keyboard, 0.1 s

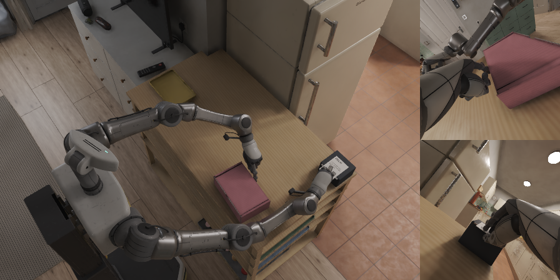R 484 1648 892, 45 68 57, 43 -73 53, 7, tips 16 37 135, 26 59 136, 7 61 135, -11 44 71. L 145 1686 940, -2 98 -17, -52 14 84, 0, tips 27 -85 102, 32 -118 131, 5 -43 71, -11 -40 63. Base. Camera 2549, -2 84 55, 100 2 0

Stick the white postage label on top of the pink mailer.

R> x7 ring 0 0 -1
